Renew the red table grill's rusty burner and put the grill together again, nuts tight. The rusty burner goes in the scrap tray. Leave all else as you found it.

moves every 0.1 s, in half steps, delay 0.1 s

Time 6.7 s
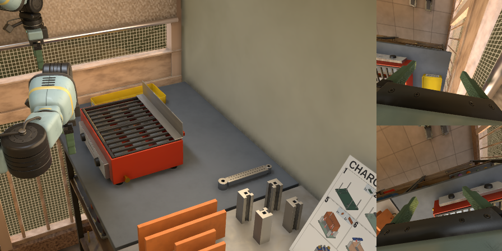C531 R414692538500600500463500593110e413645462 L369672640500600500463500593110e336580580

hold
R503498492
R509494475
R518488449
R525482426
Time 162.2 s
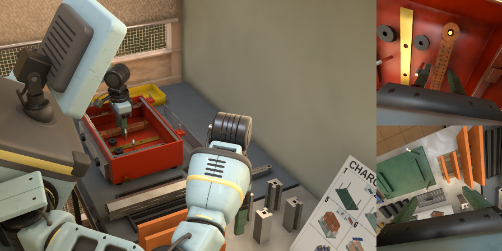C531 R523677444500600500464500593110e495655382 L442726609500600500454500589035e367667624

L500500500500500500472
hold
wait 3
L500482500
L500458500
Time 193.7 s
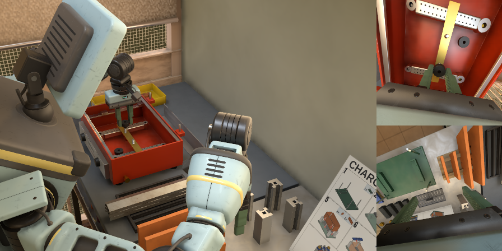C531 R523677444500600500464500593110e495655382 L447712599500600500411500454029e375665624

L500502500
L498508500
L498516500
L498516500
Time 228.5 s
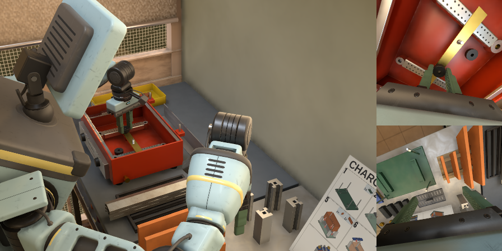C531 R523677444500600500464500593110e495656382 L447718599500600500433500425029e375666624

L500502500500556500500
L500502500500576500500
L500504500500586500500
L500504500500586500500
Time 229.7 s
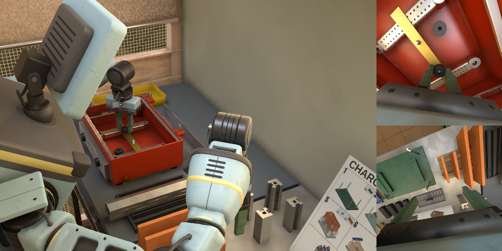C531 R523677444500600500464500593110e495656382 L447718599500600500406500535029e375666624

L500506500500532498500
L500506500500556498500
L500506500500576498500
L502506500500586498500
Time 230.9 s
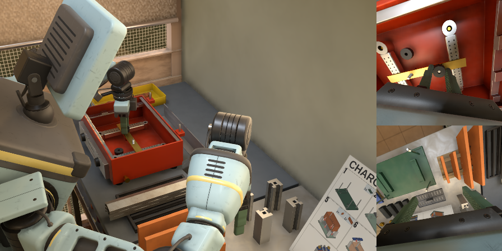C531 R523677444500600500464500593110e495656382 L447719599500600500501500600029e375666624

hold
L502506500498514498500
L502506500498530498500
L502506500500554498500
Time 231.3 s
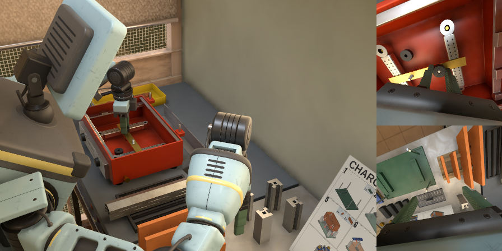C531 R523677444500600500464500593110e495656382 L447719599500600500509500600029e375666624

L502506500498576498500
L502506500498586498500
L502508500498586498500
L502508500498586498500
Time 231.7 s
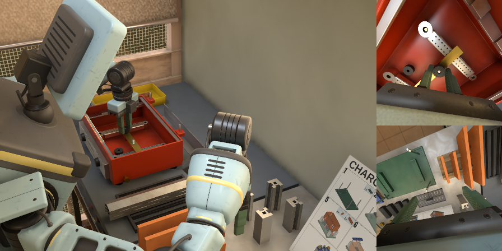C531 R523677444500600500464500593110e495656382 L447719599500600500559500581029e375667624

L502508500498584498500e496494501
L502508500498566500500
L500506500498544500500
L500506500498524500500
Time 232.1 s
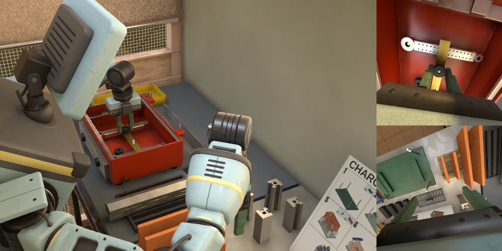C531 R523677444500600500464500593110e495656382 L447719599500600500592500540029e375666624

hold
hold
L502506500498514500500
L502506500498532500500
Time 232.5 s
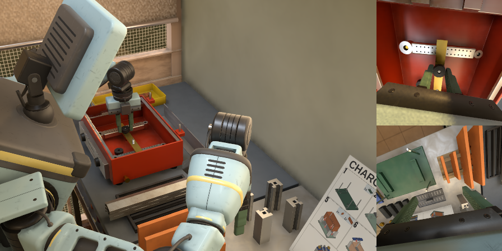C531 R523677444500600500464500593110e495656382 L447719599500600500595500532029e375666624

L500508500498556500500
L500508500498574500500
L500508500498586500500
L500508500500588500500
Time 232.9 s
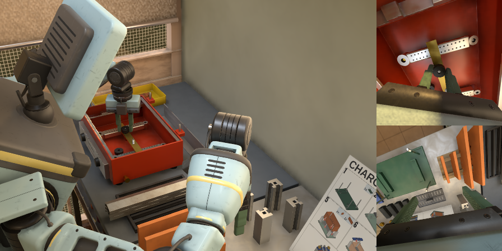C531 R523677444500600500464500593110e495656382 L447719599500600500599500489029e375667624

L500508500500590500500
L500508500500588500500e498496500
L500508500500572500500
L500508500500550500500
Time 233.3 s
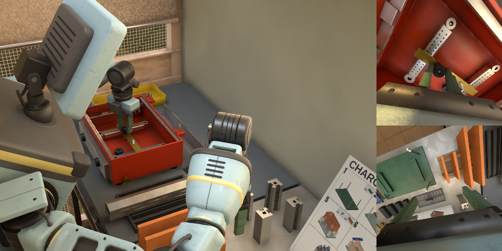C531 R523677444500600500464500593110e495656382 L447719599500600500576500435029e375667624

L500506498498528500500
hold
hold
L500506498500550500500
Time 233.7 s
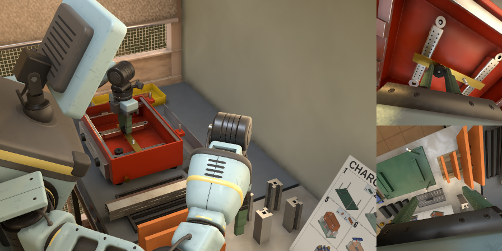C531 R523677444500600500464500593110e495656382 L447719599500600500566500425027e375667624

L500506498500586500500
L500506500500570500500
hold
hold
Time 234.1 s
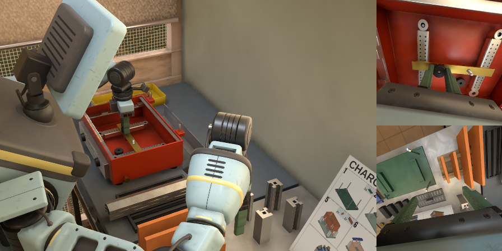C531 R523677444500600500464500593110e495656382 L447719599500600500533500406027e375667624

hold
L500506500500510500514
hold
hold
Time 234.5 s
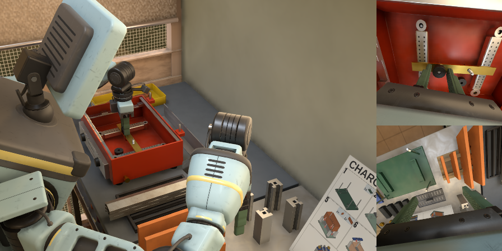C531 R523677444500600500464500593110e495656382 L447719599499600500531500405041e375667624

hold
hold
hold
L500482500
L500462500500498500500
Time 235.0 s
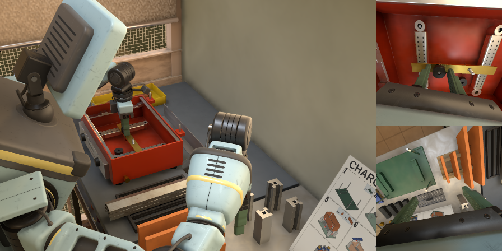C531 R523677444500600500464500593110e495656382 L447719599500600500529500404041e375667624

L499454496500482500500
L499458494500462500500
L499472490500438500500
L496490488500420500500e504490499
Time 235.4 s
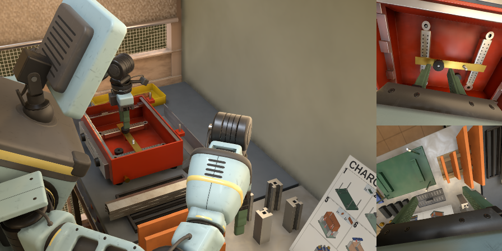C531 R523677444500600500464500593110e495656382 L447711598500600500542500409041e375665624

L498500486500414500500
L498500486500412500500
L498502486500410500500
L498500486500410500500
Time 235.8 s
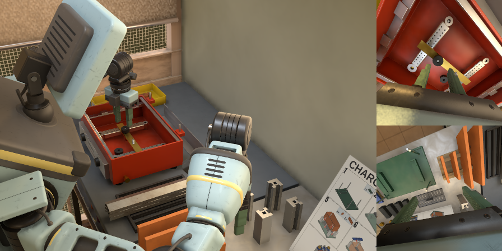C531 R523677444500600500464500593110e495656382 L447709596500600500587500450041e376664624

L496500486498410500500
L496500486498410500500e504494499
L498502486500410502500e504492501
L498500486500410502500
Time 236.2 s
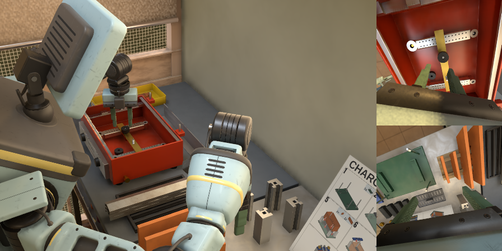C531 R523677444500600500464500593110e495656382 L446710593500600500599500514041e376664624

L498500486500410500500
L498500486500410500500
L498500486500410500500
L496500486500410500500
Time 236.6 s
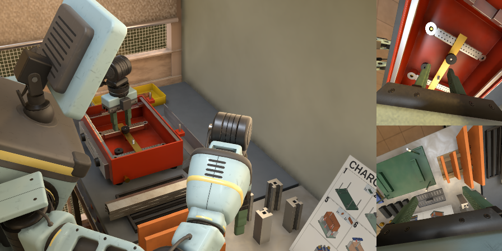C531 R523677444500600500464500593110e495656382 L446710590500600500569500572041e378664624

L496502486500410500500e504494499
L498502486498410500500
L498500486498410500500
L498500486500410500500
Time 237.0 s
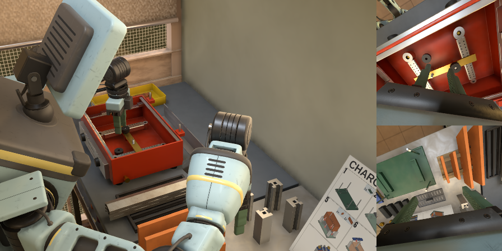C531 R523677444500600500464500593110e495656382 L445710587500600500509500600041e379663624

L498500486500410500500
L498500486500410500500
L496500486500410500500e506494499
L496500486500410500500e506494499
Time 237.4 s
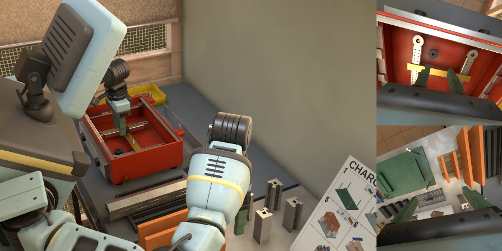C531 R523677444500600500464500593110e495656382 L445710584500600500446500584041e380664624

L498500486500410500500e508492499
L498500486500412500500
L498500486500410500500
L498502486500410500500
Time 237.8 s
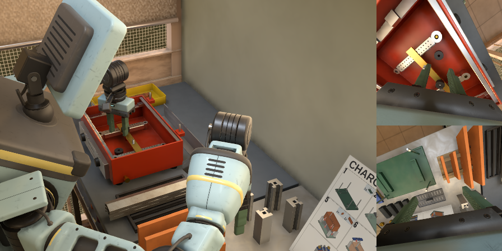C531 R523677444500600500464500593110e495655382 L444710581500600501406500533041e382662624

L498500486500414500500
L498500488500420500500
L499500490500438500500
L499500494500460500500
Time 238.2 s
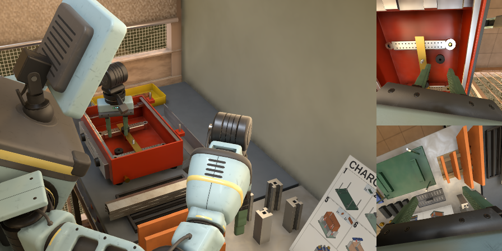C531 R523677444500600500464500593110e495656382 L444710578499600500404500471041e384663624

L499500496500480500500
hold
L500500500
hold
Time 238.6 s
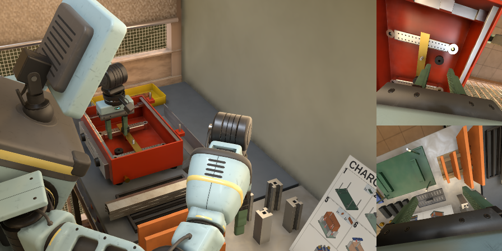C531 R523677444500600500464500593110e495656382 L444710577499600500412500453041e384663624

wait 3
L500512500e498494500
L500528500e492502503
L500546500500500498500
L500556500
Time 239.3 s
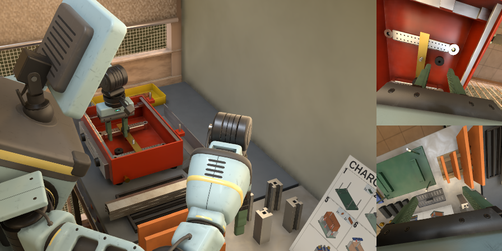C531 R523677444500600500464500593110e495656382 L444713577499600501412500453041e384663624

L498552500
L500540500
L500530500
L500524500
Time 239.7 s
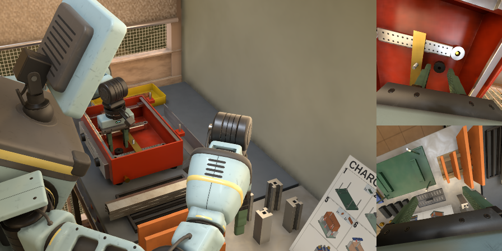C531 R523677444500600500464500593110e495656382 L444723577500600500412500453041e383667624

L500514500
hold
hold
L500500500500500500460
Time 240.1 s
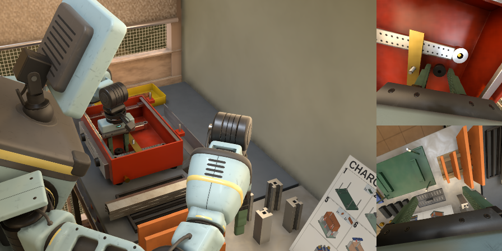C531 R523677444500600500464500593110e495656382 L444727577500600501412500453041e383668624

hold
hold
hold
hold
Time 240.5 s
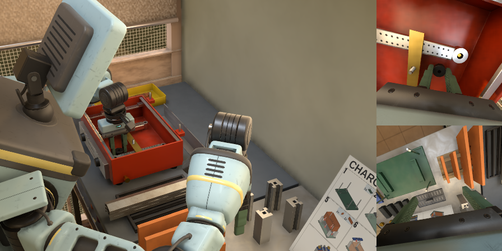C531 R523677444500600500464500593110e495656382 L444727577500600501412500453029e383668624

hold
L500484500
L500466500
L502442502
L511430505
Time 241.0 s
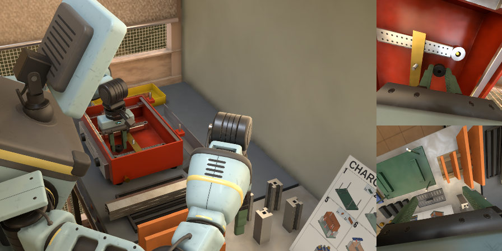C531 R523677444500600500464500593110e495656382 L444722577500600500412500453029e383667624

L534448514e526476497
L555474523
L555492523
L541498517
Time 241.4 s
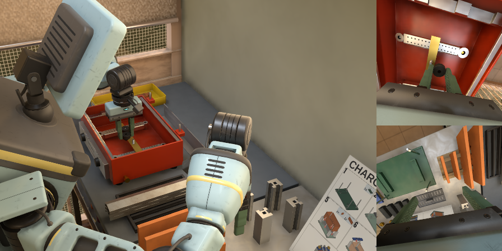C531 R523677444500600500464500593110e495656382 L452712581500600500412500453029e388663624

L521500509500500500500
hold
hold
hold
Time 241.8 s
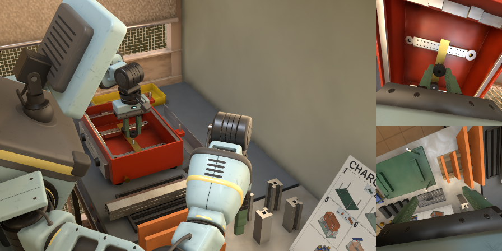C531 R523677444500600500464500593110e495656382 L456712582500600500412500453029e391663623

L500508498
L500516498
L500518498
L500514500
hold
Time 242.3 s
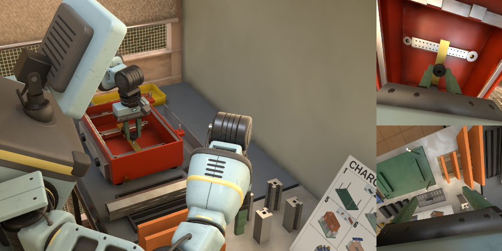C531 R523677444500600500464500593110e495656382 L456715582500600500412500453029e391664623

hold
hold
L500504500
L500508500
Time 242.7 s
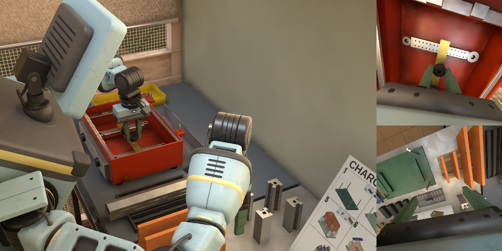C531 R523677444500600500464500593110e495656382 L456716582500600500412500453029e391664623

L500510500
L500510500500504500500
L500506500500518500500
L500504500500538500500
